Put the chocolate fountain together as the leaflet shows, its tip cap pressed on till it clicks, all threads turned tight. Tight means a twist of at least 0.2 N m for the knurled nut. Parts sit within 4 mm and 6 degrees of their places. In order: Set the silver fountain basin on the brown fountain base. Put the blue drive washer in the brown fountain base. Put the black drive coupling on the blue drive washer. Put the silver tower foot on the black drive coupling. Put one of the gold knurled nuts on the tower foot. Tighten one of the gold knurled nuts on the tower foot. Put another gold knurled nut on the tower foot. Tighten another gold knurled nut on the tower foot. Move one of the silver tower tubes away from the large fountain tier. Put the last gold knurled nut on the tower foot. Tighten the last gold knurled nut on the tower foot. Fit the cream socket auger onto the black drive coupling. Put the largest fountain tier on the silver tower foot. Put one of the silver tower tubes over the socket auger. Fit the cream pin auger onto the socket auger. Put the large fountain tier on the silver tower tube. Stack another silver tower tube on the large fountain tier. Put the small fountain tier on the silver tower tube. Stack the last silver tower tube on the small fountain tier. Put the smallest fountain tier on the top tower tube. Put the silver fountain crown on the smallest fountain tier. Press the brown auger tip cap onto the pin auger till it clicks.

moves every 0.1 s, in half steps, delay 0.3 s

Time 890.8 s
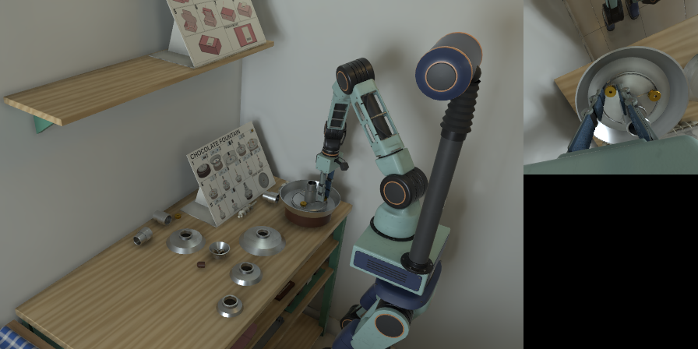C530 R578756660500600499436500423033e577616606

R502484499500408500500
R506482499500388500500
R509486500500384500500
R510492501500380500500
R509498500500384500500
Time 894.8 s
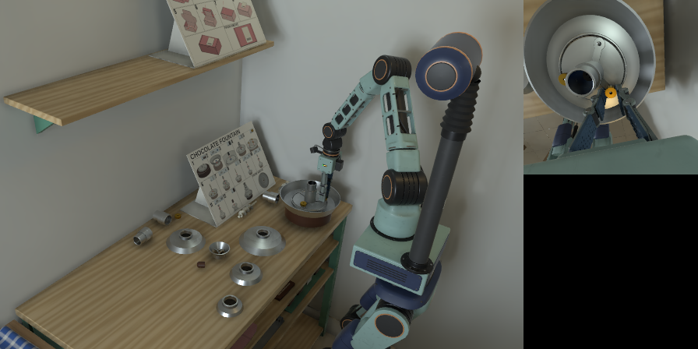C530 R578756660500600499568501573024e604614616

R499500498500616500500
R499500498500618500500
R499500498500618500500
R499500498500616500500
R497500499500618500500
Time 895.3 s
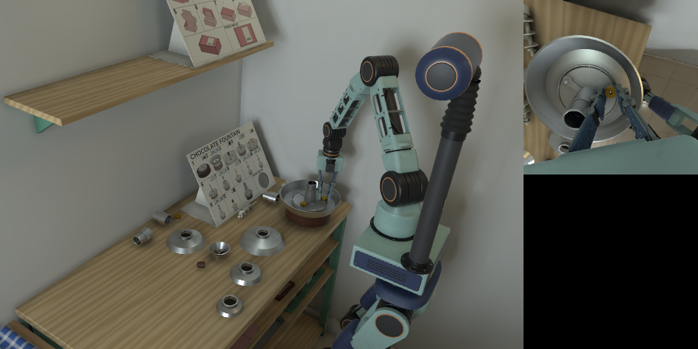C530 R578756660500600499596500470024e593613612

R497500499500618500500
R497500499500618500500e465508485
R497500499500618500500
R498500501500614500500
R498500501500606500500
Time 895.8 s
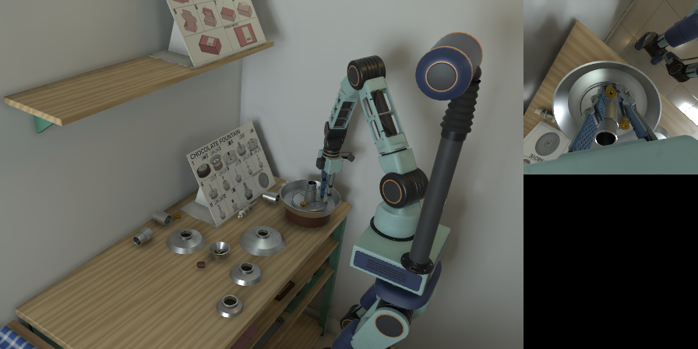C530 R578756660500600500527500404024e585614609

R496500502500566500500
R496500502500522500500
hold
hold
R500500500500500500500
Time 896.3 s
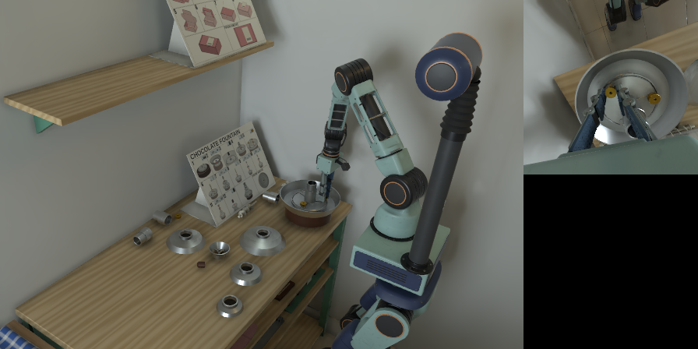C530 R578756659500600500436500423024e575617605

hold
hold
hold
R500500500500498500510
R500500500500500500509
R500500500500500500500
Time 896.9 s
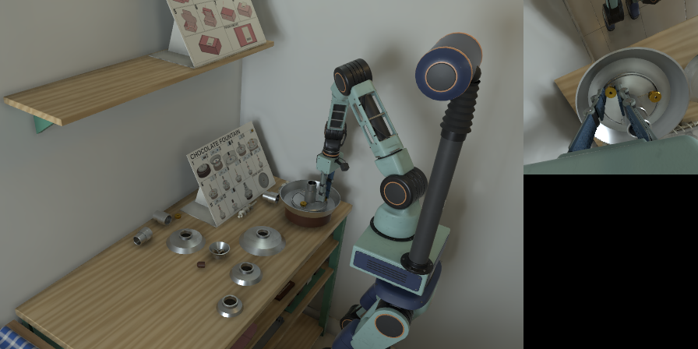C530 R578756659500600500436500423024e575617605

hold
R500500500500496500500
R498494501500458500500
R498484501500412500500
R505482502500390500500
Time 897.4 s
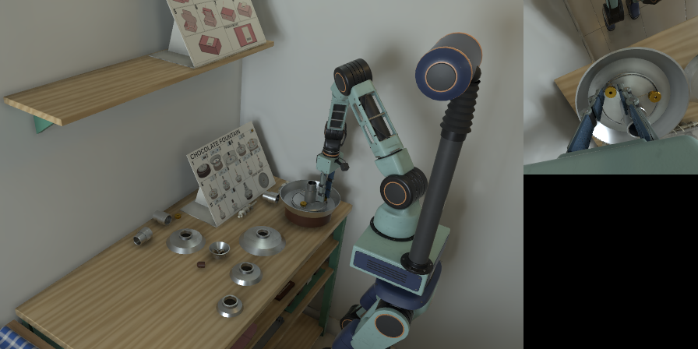C530 R578756659500600500437500423033e575617605

R509484500500382500500
R511490499499384498500
R509496500499384498500
R505500502498382501500
R503500501498384501500
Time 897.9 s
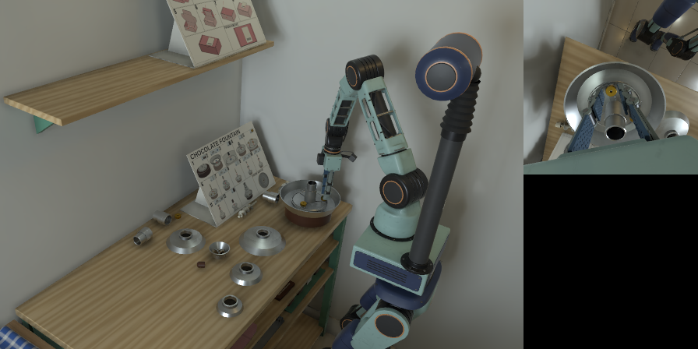C530 R579752660500600500518500402033e584613606

R500500500500384500500
R499500498500382500500
R500500500500382500500
R501500502500384500500e543500516
R500500500500382500500
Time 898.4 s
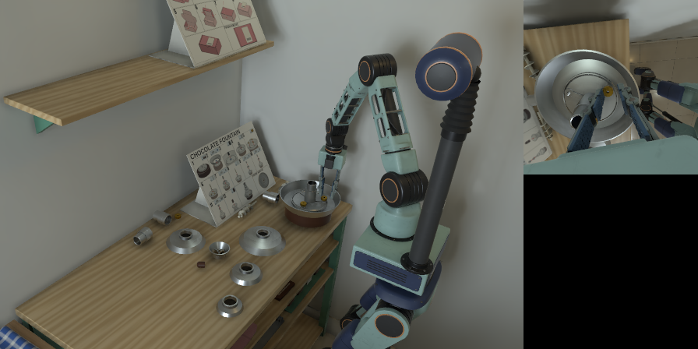C530 R580752659500600500596499473033e594611609

R500500500500380500500
R497502499498382501500
R493502499498384501500
R491506500500384500500
R490510499500382500500
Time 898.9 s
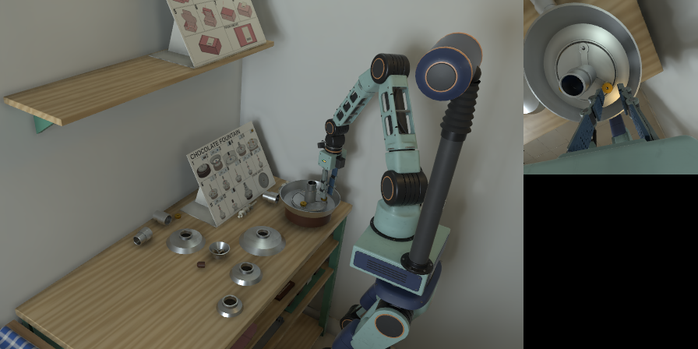C530 R580752659500600500558500582033e606612614

R493516499500384500500
R498518501500386500500
R500514500500424500500
R500504500500470500500
hold
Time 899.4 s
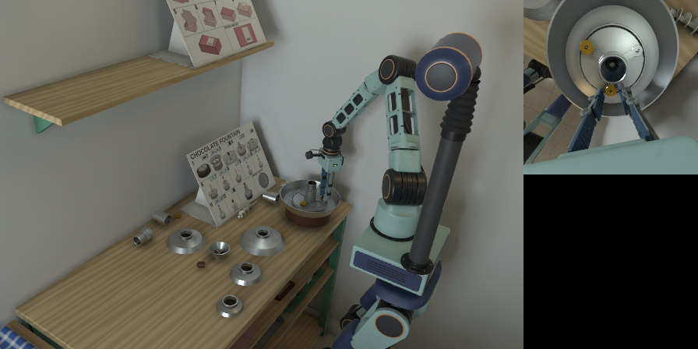C530 R578755660500600499462501593033e612615618

R500500500
R500500500500502500479
hold
hold
hold
hold
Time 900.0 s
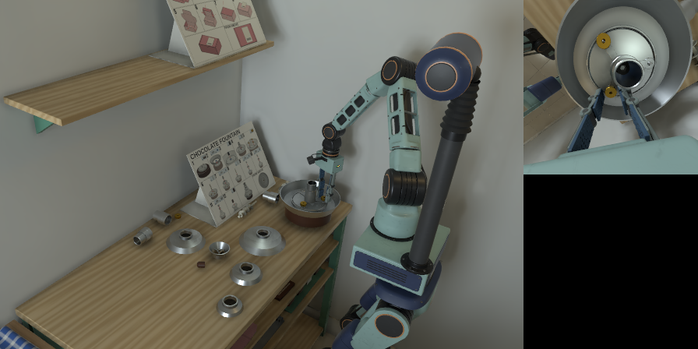C530 R578756660501600499442501581030e615617621

hold
R500500500500504500500
R500500500500540500500
R500500500500586500500
R500500500500612500500
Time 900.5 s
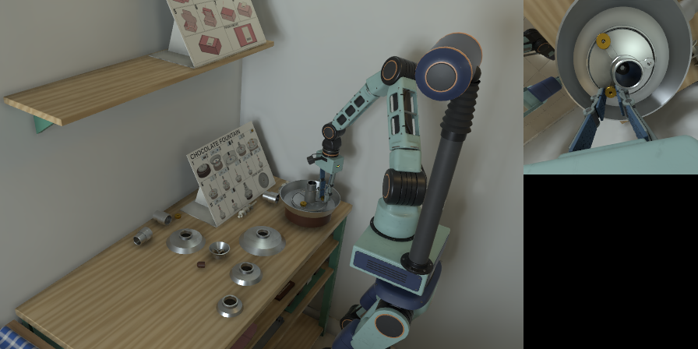C530 R578756660500600499442501581023e615617621

R500500500500620500500
R500500500500620500500
R500500500500618500500
R500500500500616500500e468496488
R500500500500616500500
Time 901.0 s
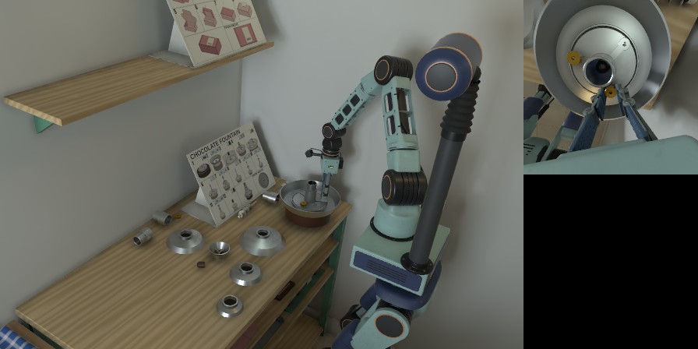C530 R578756660500600499526501596023e605614617

R500500500500616500500
R500500500500618500500
R500500500500618500500
R500500500500620500500
R499500498500616500500
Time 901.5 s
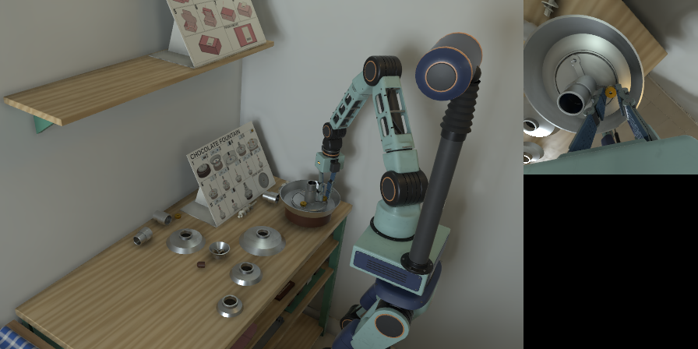C530 R578756660500600500598500520023e596613613

R499500498500616500500
R499500498500618500500
R500500500500618500500
R498500501500616500500e466508489
R498500501500618500500
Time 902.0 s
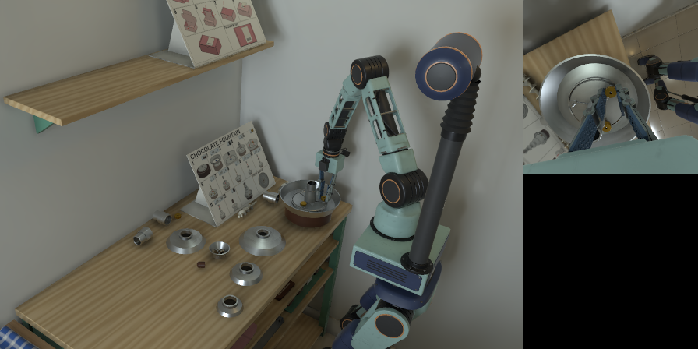C530 R578756660500600500569500427023e587614610

R498500501500614500500
R498500501500612500500
R498500501500576500500
R498500501500528500500
hold
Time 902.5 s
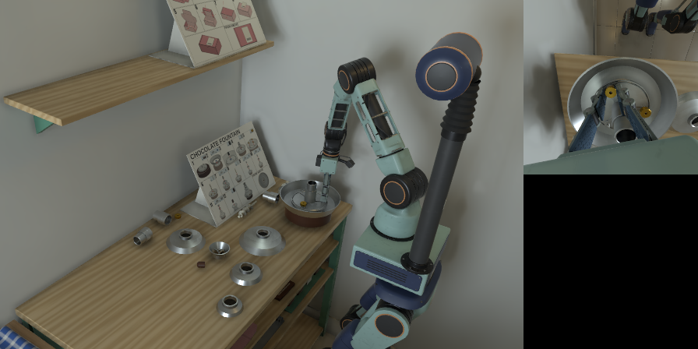C530 R578756659500600500466500406023e577616606

hold
R498500501500498500510
hold
hold
hold
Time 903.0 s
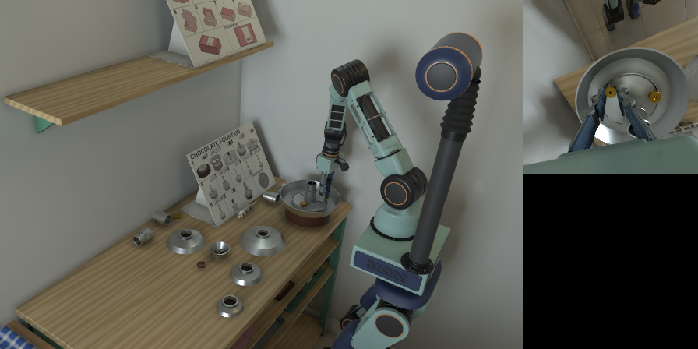C530 R578756659500600500436500423024e573618604

R502498499500482500500
R500490500500436500500
R503484501500400500500
R507482501500388500500
R511486499500384500500
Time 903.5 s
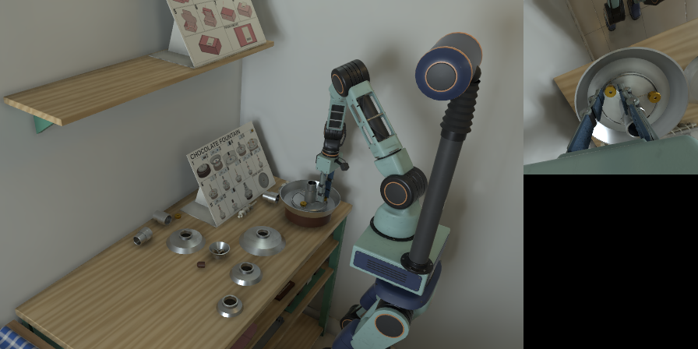C530 R578756659500600500446500416033e576616605

R511494499500384500500
R507498501500384500500
R503500501499382498500
R501500502500382500500
R500500500500382500500
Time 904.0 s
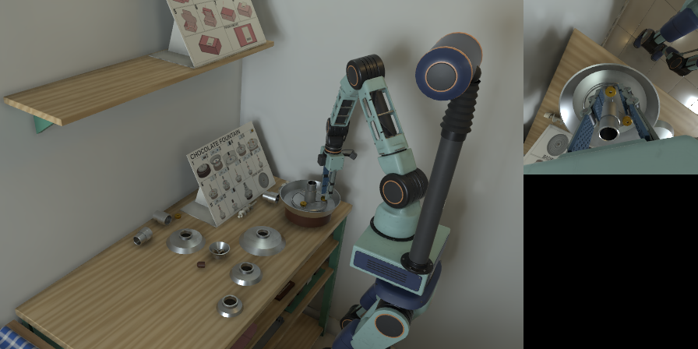C530 R580752659500600500538500408033e585612606

R502500499500382500500
R500500500500382500500
R500500500500384500500
R500500500499384498500e541502516
R500500500499382498500
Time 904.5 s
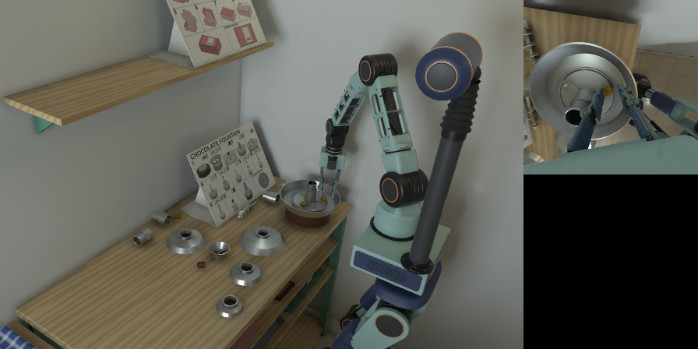C530 R580752659500600500600500506033e597611611

R496500500498386501500
R491504500498382501500
R489508501500384500500
R491514500500384500500
R495518498500382500500
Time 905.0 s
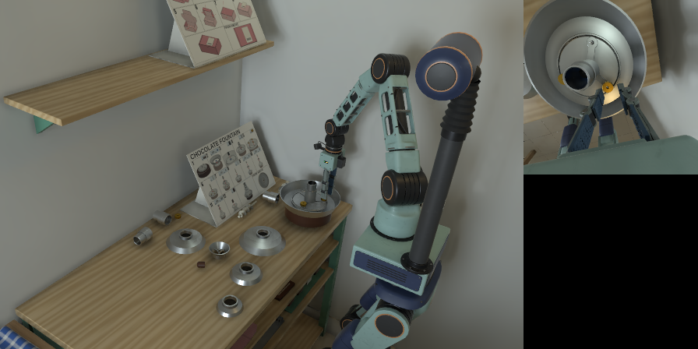C530 R580752659500600499550500587033e606612614

R499516498500404500500
R500510500500446500500
hold
R500500500
hold
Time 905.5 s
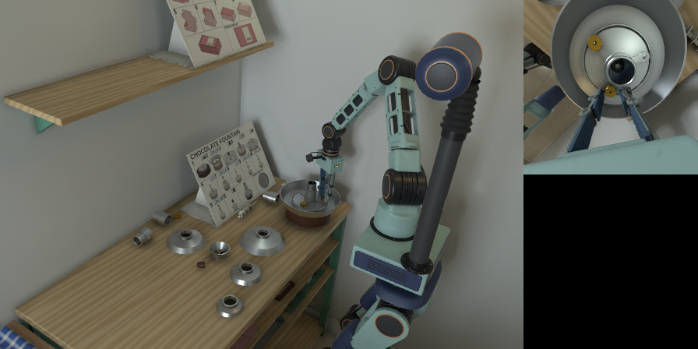C530 R578756660501600499445501584033e613616620

R500500500500500500479
R500500500
hold
hold
hold
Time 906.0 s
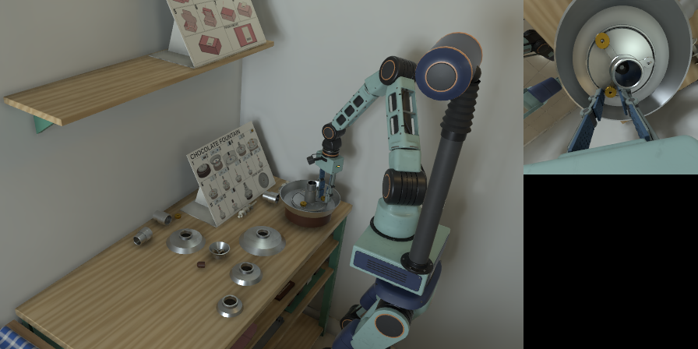C530 R578756660501600499443501582025e614616620

hold
R500500500500520500500
R500500500500566500500
R500500500500602500500
R500500500500616500500
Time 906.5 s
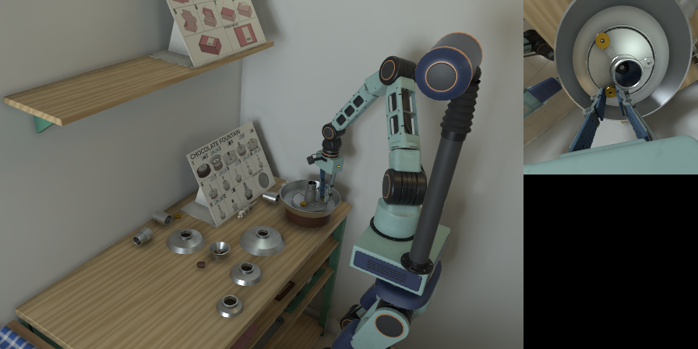C530 R578756660501600499444501583024e614616620

R500500500500618500500
R500500500500618500500
R500500500500618500500
R500500500500618500500
R500500500500618500500
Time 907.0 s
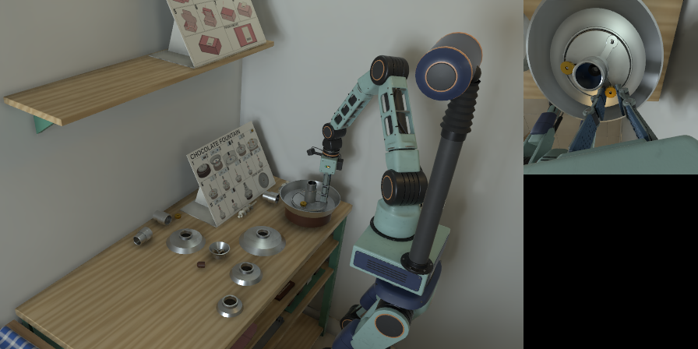C530 R578756660500600499548501588024e603614616

R500500500500618500500
R500500500500616500500
R500500500500618500500
R500500500500618500500e468504488
R500500500500618500500
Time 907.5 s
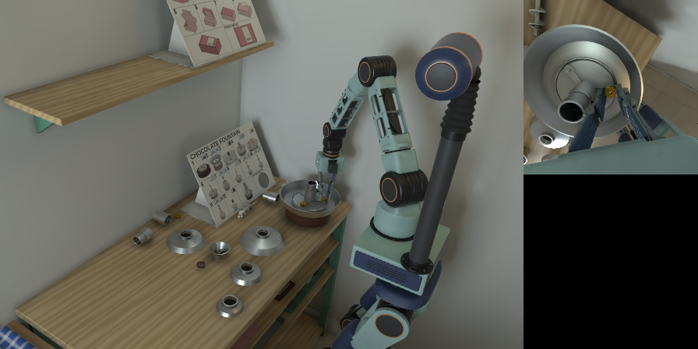C530 R578756660500600500600500495024e592614612

R500500500500618500500
R500500500500618500500
R500500500500618500500
R500500500500616500500
R500500500500618500500
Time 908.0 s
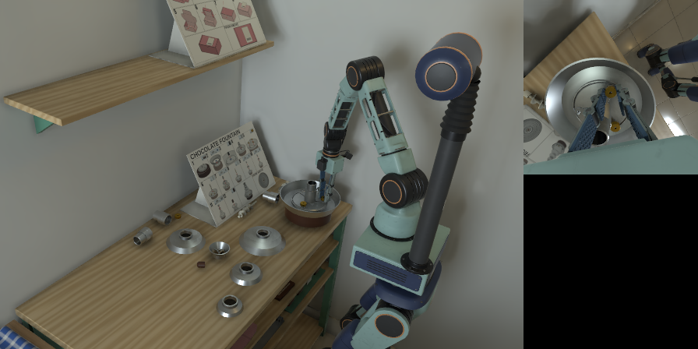C530 R578756660500600499549499413024e585615609

R500500500500612500500
R500500500499592498500
R500500500499548498500
R500500500500514500500
hold
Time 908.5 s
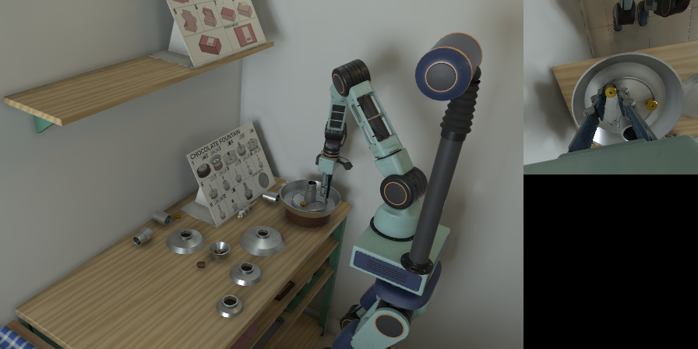C530 R578756659500600500447500415024e574618605

hold
R500500500500500500510
R500500500500500500509
hold
hold
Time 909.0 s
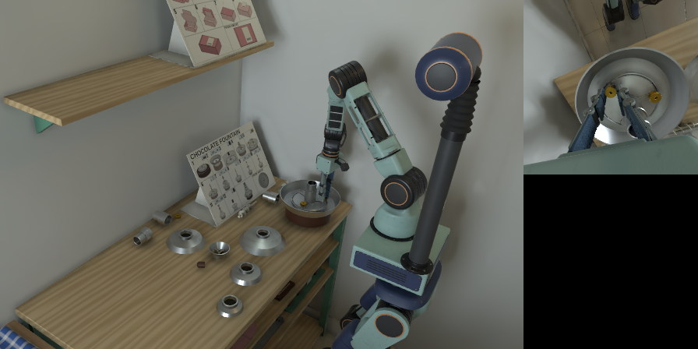C530 R578756660500600500436500423024e571619604

R500496500500482500500
R500488500500436500500
R503484501500398500500
R507484501500386500500
R509488500500384500500
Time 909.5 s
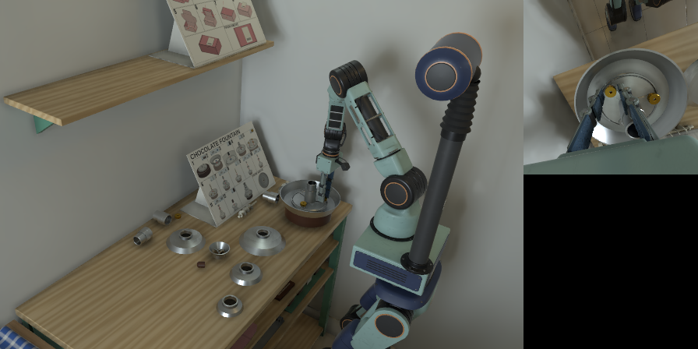C530 R578755660500600500454500411033e574617604

R511494499500384500500
R509498500500384500500
R504500500500384500500
R500500500500386500500e543494516
R500500500500382500500
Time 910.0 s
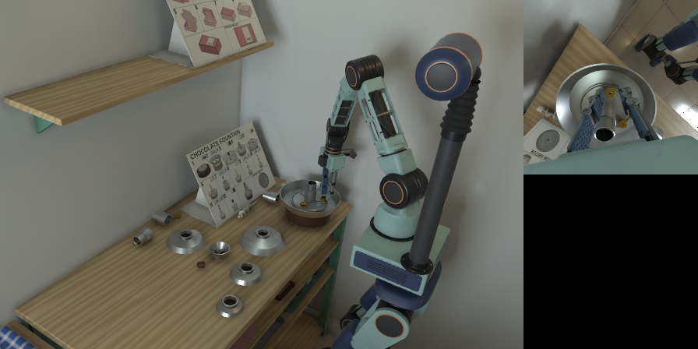C530 R580753659500600500550500413033e583613606

R501498502500384500500
R500500500500384500500
R500500500500382500500
R500500500500382500500
R498500501500384500500
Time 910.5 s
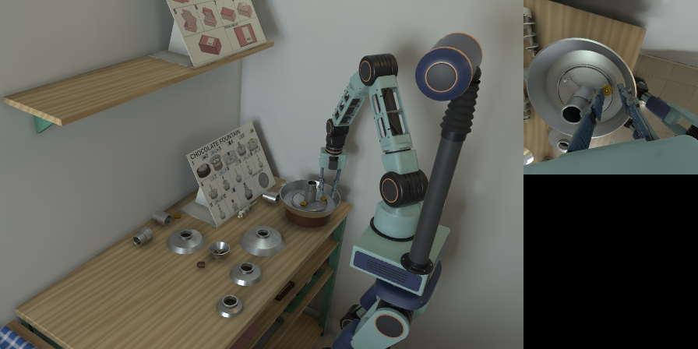C530 R580753660500600500599500516033e596611610

R496502500500386500500
R493504499500384500500
R490508499500384500500
R491512500500384500500
R494518501500384500500
